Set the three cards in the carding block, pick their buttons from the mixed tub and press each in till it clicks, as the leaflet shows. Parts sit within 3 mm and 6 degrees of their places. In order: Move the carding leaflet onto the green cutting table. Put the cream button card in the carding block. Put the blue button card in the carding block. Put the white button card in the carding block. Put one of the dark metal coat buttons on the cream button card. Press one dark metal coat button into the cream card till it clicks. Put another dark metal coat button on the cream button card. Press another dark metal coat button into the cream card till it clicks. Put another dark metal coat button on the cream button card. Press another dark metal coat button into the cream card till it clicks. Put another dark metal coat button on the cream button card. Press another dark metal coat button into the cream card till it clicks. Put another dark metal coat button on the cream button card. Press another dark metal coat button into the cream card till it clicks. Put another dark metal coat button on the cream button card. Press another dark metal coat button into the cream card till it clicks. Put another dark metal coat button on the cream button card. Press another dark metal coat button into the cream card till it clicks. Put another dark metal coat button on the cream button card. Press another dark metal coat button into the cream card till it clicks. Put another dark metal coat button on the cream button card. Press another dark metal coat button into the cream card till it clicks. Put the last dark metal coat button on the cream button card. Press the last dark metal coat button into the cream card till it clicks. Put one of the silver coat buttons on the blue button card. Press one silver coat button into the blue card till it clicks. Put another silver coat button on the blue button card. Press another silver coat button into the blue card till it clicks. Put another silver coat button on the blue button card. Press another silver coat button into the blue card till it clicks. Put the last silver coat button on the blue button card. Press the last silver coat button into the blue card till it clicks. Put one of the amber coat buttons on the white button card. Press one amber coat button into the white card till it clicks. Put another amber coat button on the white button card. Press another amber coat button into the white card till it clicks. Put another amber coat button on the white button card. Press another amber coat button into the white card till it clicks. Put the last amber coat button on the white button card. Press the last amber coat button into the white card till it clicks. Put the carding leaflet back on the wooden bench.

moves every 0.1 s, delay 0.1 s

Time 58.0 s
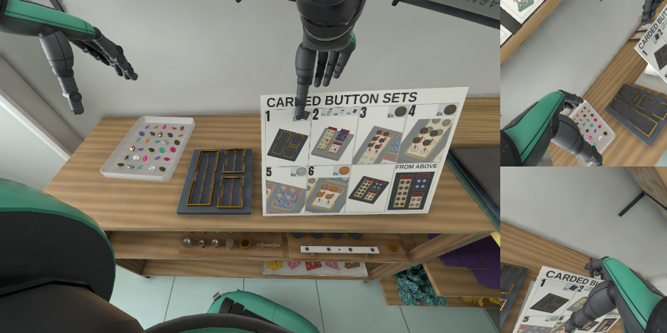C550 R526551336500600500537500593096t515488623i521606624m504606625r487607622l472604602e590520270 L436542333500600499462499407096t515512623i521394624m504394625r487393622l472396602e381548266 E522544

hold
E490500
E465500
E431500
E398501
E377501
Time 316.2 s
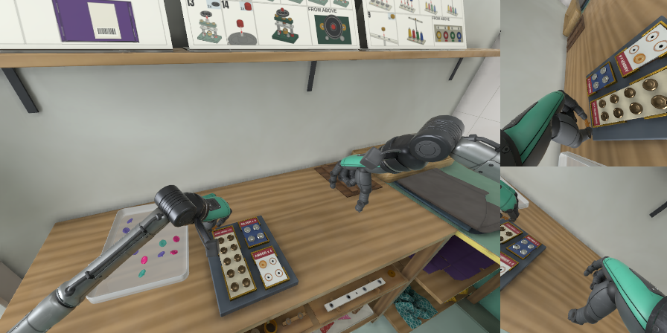C533 R562580344501600499464501593049t515503625i515591625m506543574r490540566l478539560e625549259 L482613344475594524429499429007t515468624i515437626m507456572r490460564l478461558e414589261 E494526

L562503471500474500500
L562503471500475501500
L558504473500478501500
L551505476500481501500e552498506
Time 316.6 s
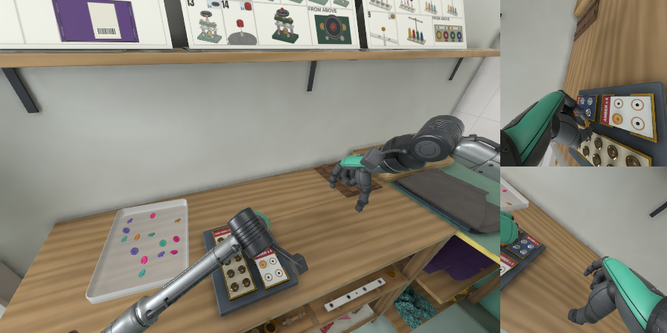C533 R562580344501600499464501593049t515503625i515591625m506543574r490540566l478539560e625549259 L507614332468594514458500409007t515468624i515437626m507456572r490460564l478461558e437595264 E494526

L535509483500487501500e531493508
L519511490500493501500e512492510
L507511496500498500500e500494508
L502507499e497496506
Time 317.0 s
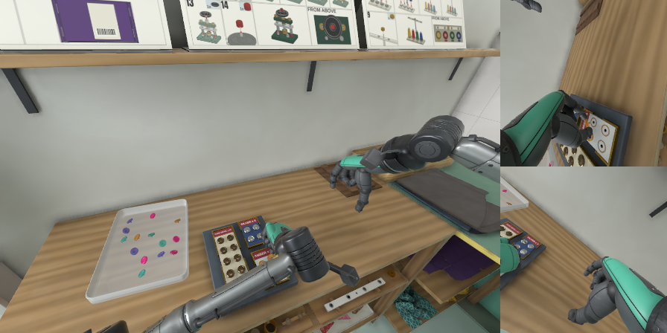C533 R562580344501600499464501593049t515503625i515591625m506543574r490540566l478539560e624549259 L519617325465593510474500404007t515468624i515437626m507456572r490460564l478461558e451593267 E494526

Le497497503
L500501500
hold
hold
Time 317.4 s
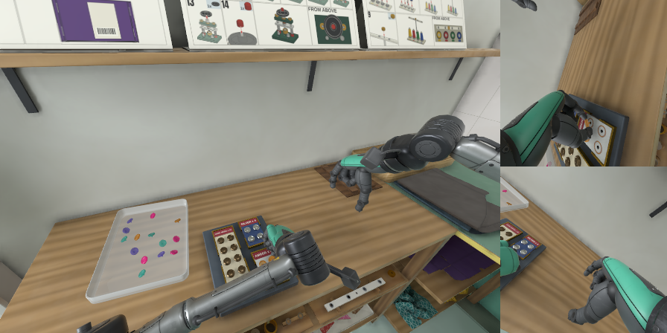C533 R562580344501600499464501593049t515503625i515591625m506543574r490540566l478539560e625549259 L519619326466593510473500404007t515468624i515437626m507456572r490460564l478461558e451592269 E494526

hold
Lt500499500i500501500
L500499500t500501500i500499500
Lt500501500
Lt500502500i500498500
Lt500503500i500497500
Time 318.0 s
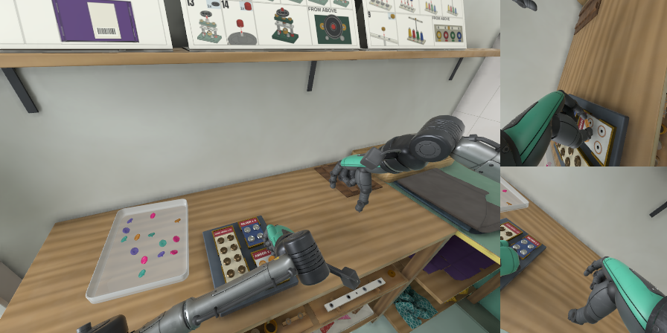C533 R562580344501600499464501593049t515503625i515591625m506543574r490540566l478539560e625549259 L519619326466593510473500404008t515469625i515436626m507456572r490460564l478461558e451592269 E494526

Lt500505500i500496500
Lm500500501r500500501l500500501
Lt500502500
Lm500500502
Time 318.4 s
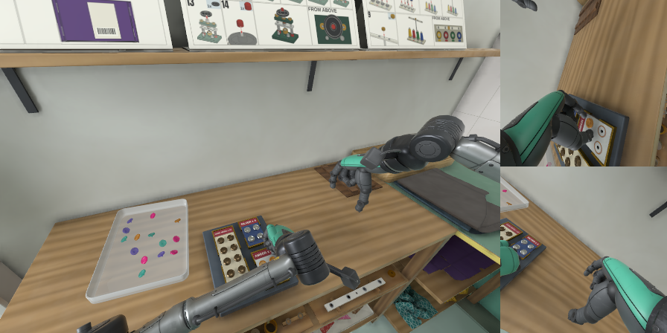C533 R562580344501600499464501593049t515503625i515591625m506543574r490540566l478539560e625549259 L519619326466593510473500404015t515474625i515433626m507456572r490460564l478461558e451592269 E494526

Lr500500501l501500501
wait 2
L499494499499500499500t501502500i500498500
L498490498497499496500
L496490494492498487500t500502500
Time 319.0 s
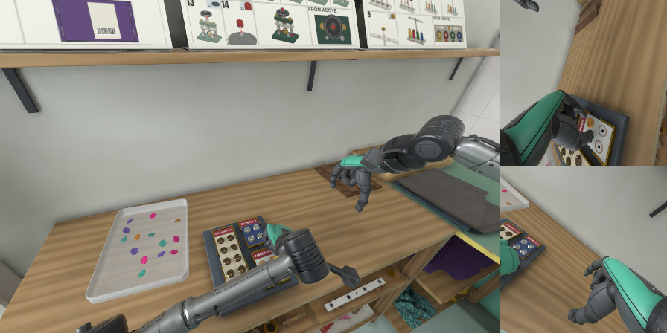C533 R562580344501600499464501593049t515503625i515591625m506543574r490540566l478539560e625549258 L519617325467594509473500404017t515475625i515431626m507456574r490460566l479461559e450592269 E494526

L493494490487498479500
L492498491487498479500
L494500493490498484500
L498504496494499492500
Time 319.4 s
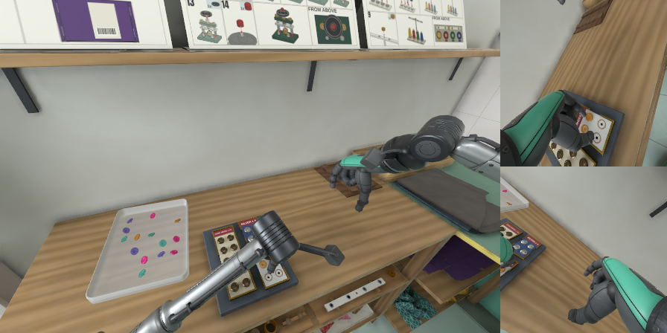C533 R562580344501600499464501593049t515503625i515591625m506543574r490540566l478539560e625549259 L518615321491599493475491404018t515476625i515430626m507456574r490460566l479461559e446596264 E494526

L500506498
L501506500
L500506500500500500500
hold
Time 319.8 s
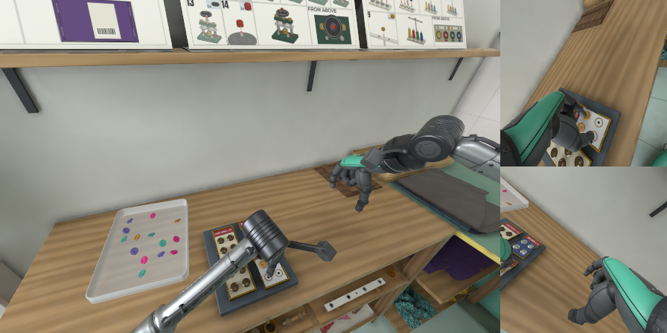C533 R562580344501600499464501593049t515503625i515591625m506543574r490540566l478539560e625549259 L518617321496599489475489404018t515476625i515431625m507456574r490460566l479461559e445598262 E494526

hold
hold
Li499498500
hold
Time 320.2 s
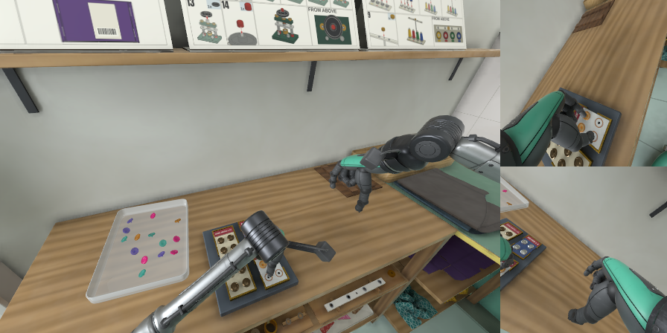C533 R562580344501600499464501593049t515503625i515591625m506543574r490540566l478539560e625549259 L518617321497599490475489404018t515476625i515431625m507456574r490460566l479461559e444598262 E494526

L500503499t500496500i500501501
L499498499t500497499i500500501m500501499
L497493500r500500499l500500499e497496505
L486488503500498500500t500497499i500502499m500500498e485491510
L473486507502495500500t500498500r500499498e469486514
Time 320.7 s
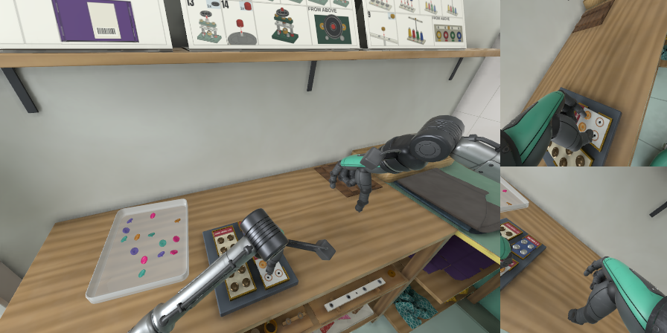C533 R562580344501600499464501593049t515503625i515591625m506543574r490540566l478539560e625549258 L517616321496599489475489404014t515473624i515431626m507457573r490460565l479461559e444597262 E494526

L456491511503492500500t500500501i500502500m500500501r500500501l500500501e458487507
L445496514503491500500t500502500i500501500r500500501e456493495
L439499515503490500500t500501500i500501500m499500500r500500501l501500500e458497486
L439500515503490500500m499500501l501500500e461498482
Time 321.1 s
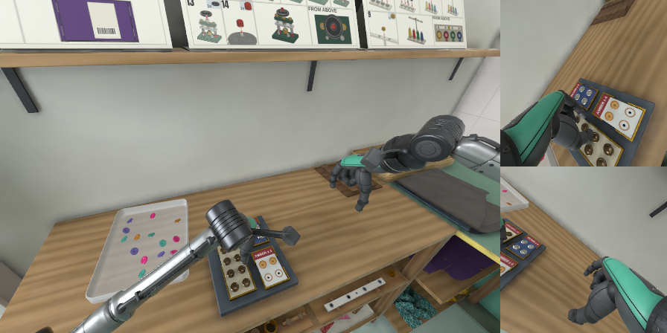C533 R562580344501600499464501593049t515503625i515591625m506543574r490540566l478539560e625549258 L499613326498600493486493401013t515473624i515434625m507457574r490460566l478461560e429593264 E494526

L439500515503489500500e463496481
L439500515504489500500m500500501e469498478
L439500515504489500500e472498478
L439502515503490500500
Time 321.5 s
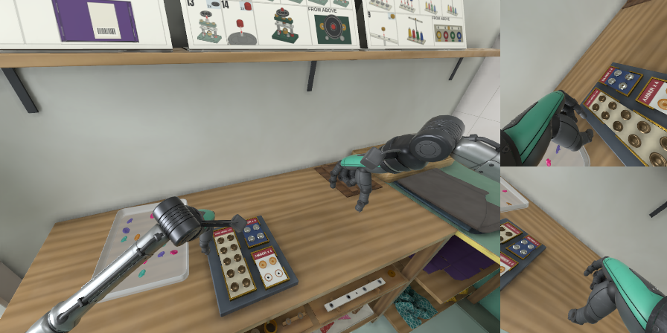C533 R562580344501600499464501593049t515503625i515591625m506543574r490540566l478539560e625549258 L474613332499600498501498400013t515473624i515434625m506457574r490460566l479461559e414592257 E494526

L440504515501490500500
L440506515501490500500
L440506516500490500500
L440507515500490501500
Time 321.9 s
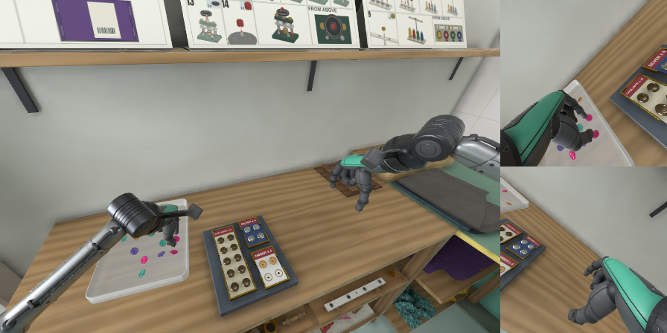C533 R562580344501600499464501593049t515503625i515591625m506543574r490540566l478539560e625549258 L449615339500600500515500401013t515473624i515434625m506457574r490460566l479461559e404589249 E494526

L440507515500489501500
L442507515501490500500
L453505512501492500500
L467504508500494501500e493493498
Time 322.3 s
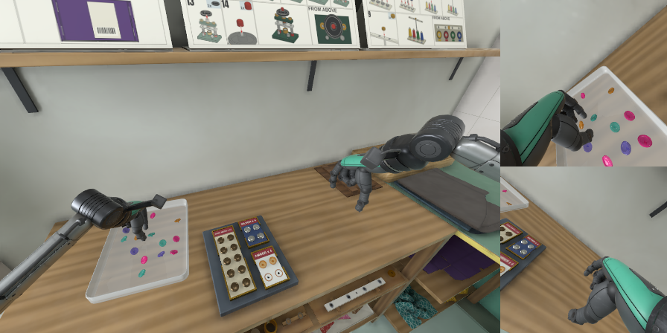C533 R562580344501600499464501593049t515503625i515591625m506543574r490540566l478539560e625549258 L425618345500600499529499404013t515473624i515434625m506457574r490460566l479461559e398586245 E494526

L483502504
hold
hold
hold
L500505501
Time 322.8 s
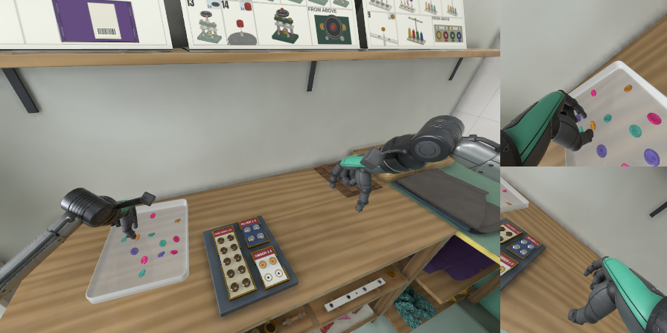C533 R562580344501600499464501593049t515503625i515591625m506543574r490540566l478539560e625549259 L419619347499600499533499405013t515473624i515434625m506457574r490460566l479461559e396584245 E494526

L500510501501500499500
L501513501
L501512501
L500511500
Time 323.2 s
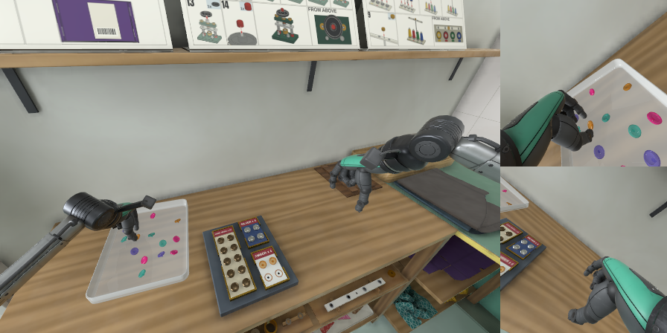C533 R562580344501600499464501593049t515503625i515591625m506543574r490540566l478539560e625549259 L419622347500600500533500405013t515473624i515434625m506457574r490460566l479461559e397585244 E494526

L500509500
hold
L500502500
hold
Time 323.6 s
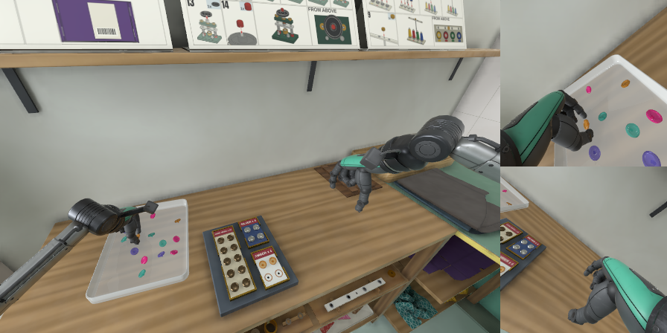C533 R562580344501600499464501593049t515503625i515591625m506543574r490540566l478539560e625549259 L419626347500600500532500405013t515473624i515434625m506457574r490460566l479461559e398586244 E494526

hold
Lt500499500i500501500
Lt500496500i500504500
hold
Li500504500
Lt500501500i500501500
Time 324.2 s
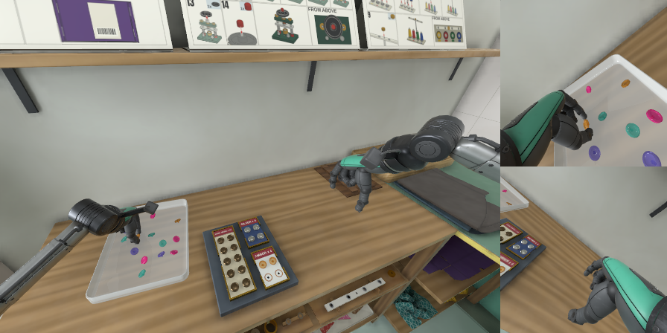C533 R562580344501600499464501593049t515503625i515591625m506543574r490540566l478539560e625549259 L419626347500600500532500405008t515470624i515436625m506457574r490460566l479461559e398586243 E494526

Lt499500500m500500499l500500499
Lt500499500i500501500m500500498r500500499
hold
Lr500500499
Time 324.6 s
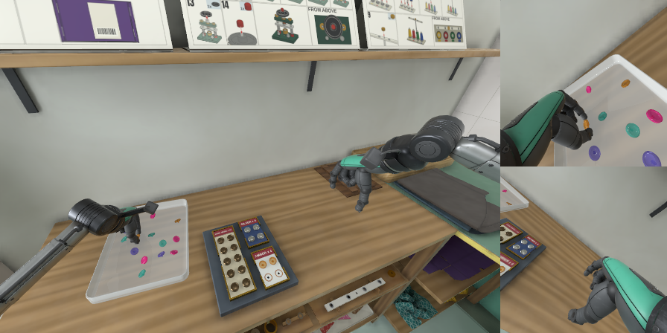C533 R562580344501600499464501593049t515503625i515591625m506543574r490540566l478539560e625549259 L419626347500600500532500405008t515470624i516437625m506457573r490460565l479461559e398586243 E494526

Li500502500
hold
L500499500t500498500r500500499l500500499
L500495500i500502499
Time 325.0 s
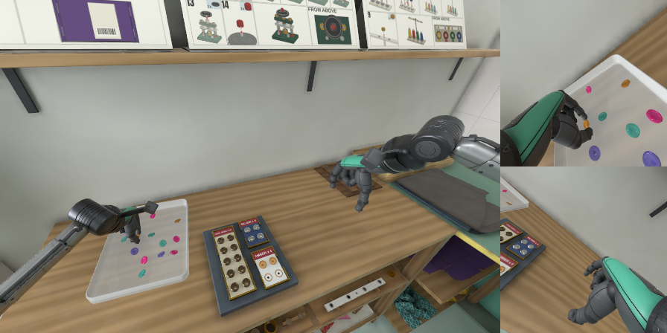C533 R562580344501600499464501593049t515503625i515591625m506543574r490540566l478539560e625549259 L419626347500600500532500405008t515470624i515437626m506457572r490460565l479461558e398586243 E494526

L501489500
L504482498500501500500i500502499
L510478496500502500500
L525480492500505500500
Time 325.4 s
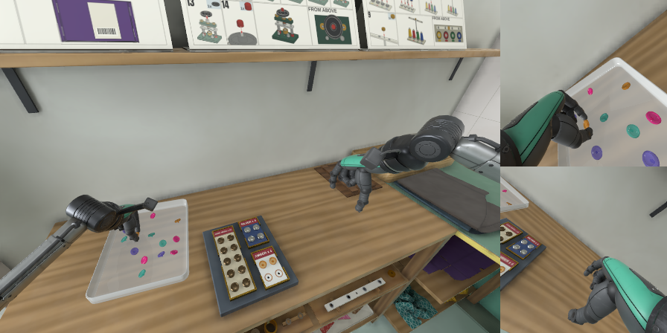C533 R562580344501600499464501593049t515503625i515591625m506543574r490540566l478539560e625549258 L420622347500600500532500405007t515469625i515438625m506457572r490460564l479461558e397585244 E494526

L541485487500508500500
L553491483500510500500t500497499
L558494481499511500500
L561495480499512500500
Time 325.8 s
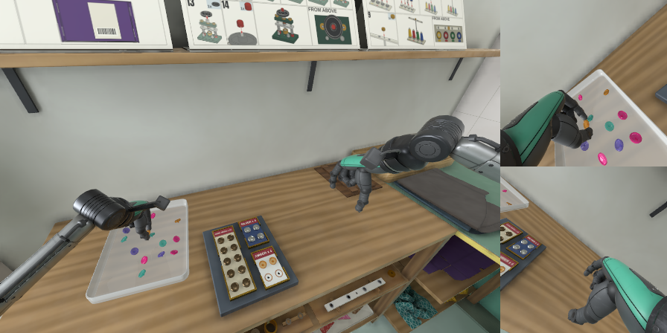C533 R562580344501600499464501593049t515503625i515591625m506543574r490540566l478539560e625549259 L434615342500600500523501403007t515469624i515438625m506457572r490460564l479461558e399587245 E494526

L561495480500512500500e515508510
L561496480500512500500e517508512
L561497480499512500500
L560498480499511500500
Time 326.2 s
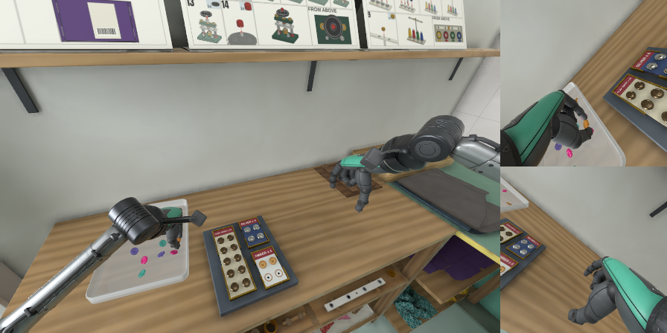C533 R562580344501600499464501593049t515503625i515591625m506543574r490540566l478539560e625549259 L459613334499600500506500400007t515469624i515438625m506457572r490460564l479461558e405590249 E494526

L560500480500511499500
L561502480500510499500
L561503480500510500500
L561503480500510500500
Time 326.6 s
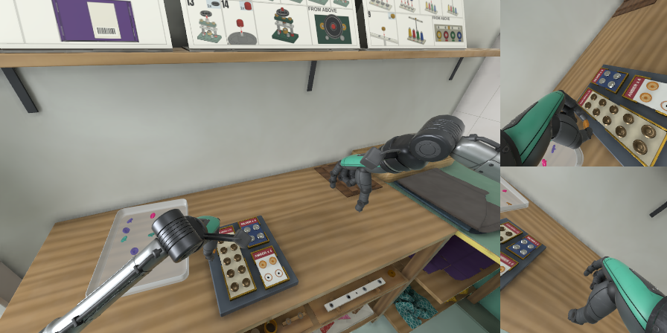C533 R562580344501600499464501593049t515503625i515591625m506543574r490540566l478539560e625549259 L484613326499600500491500400007t515469624i515438625m506457572r490460564l479461558e416595254 E494526

L559503480500510500500e533505513
L553504482500509499500
L543507486500507499500
L528510491
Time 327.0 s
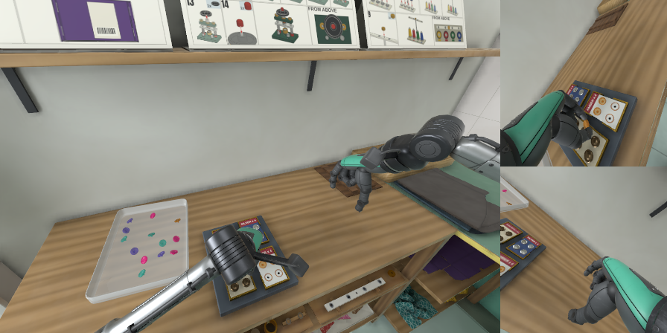C533 R562580344501600499464501593049t515503625i515591625m506543574r490540566l478539560e625549259 L507614318499600501477500403007t515469624i515438625m506457572r490460564l479461558e430597259 E494526

L514511495500502500500
L505509498
L501506499
hold
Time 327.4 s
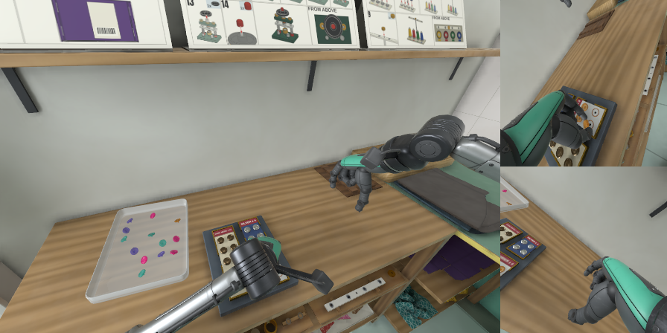C533 R562580344501600499464501593049t515503625i515591625m506543574r490540566l478539560e625549259 L515618315499600501473500404007t515469624i515438625m506457572r490460564l479461558e434598259 E494526

L499501500
hold
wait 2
L499501501
hold
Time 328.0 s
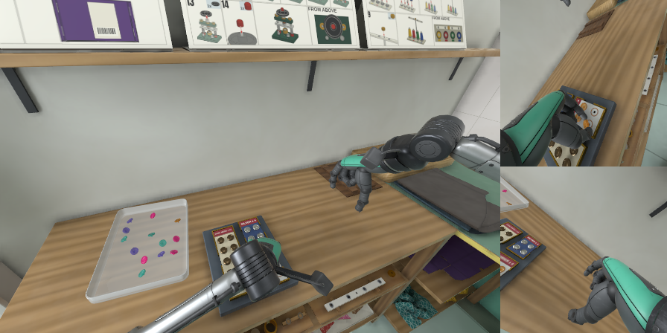C533 R562580344501600499464501593049t515503625i515591625m506543574r490540566l478539560e625549259 L516619315499600501473500404006t515469624i515438625m506457572r490460564l479461558e434599259 E494526

hold
hold
Lt500499500i500501500
Lt500499500i500500501
L499500500t500501500i500499500
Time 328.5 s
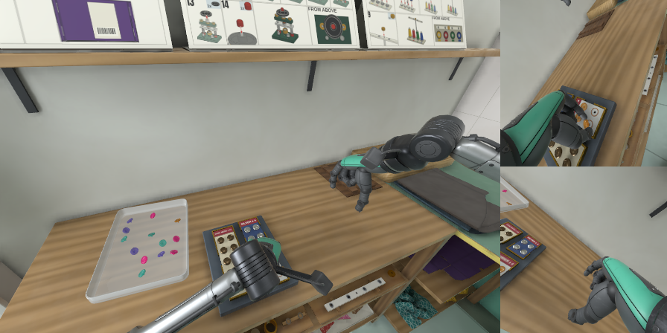C533 R562580344501600499464501593049t515503625i515591625m506543574r490540566l478539560e625549259 L515619315499600501473500404007t515469624i515437625m506457572r490460564l479461558e434599259 E494526

Lt500502500i500498500
Lt500503500i500497499
Lt500504500i500497500
Lt500505500
